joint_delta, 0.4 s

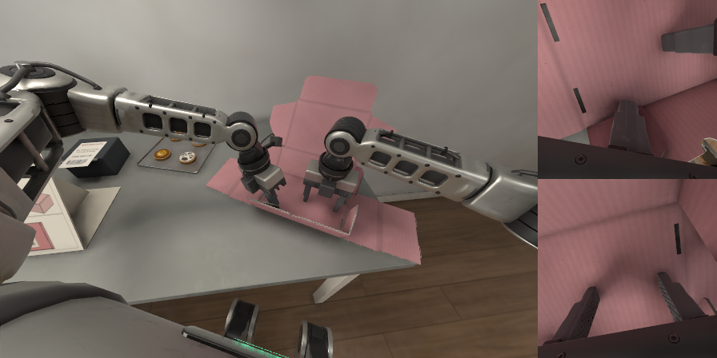R joints 73 22 -83 95 74 -92 81, 427 -45 15, 0 0 -100, -15 -99 0, 72. L joints 91 42 -106 112 96 -58 33, 384 78 29, -5 -34 -94, -55 -78 31, 0. Torso joints 326. Base. Head 15 48. Camera 115 20 418, 65 17 -74, 25 -97 0

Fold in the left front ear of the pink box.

R493500494494494508496501 L546493508416563366424500 B500500500
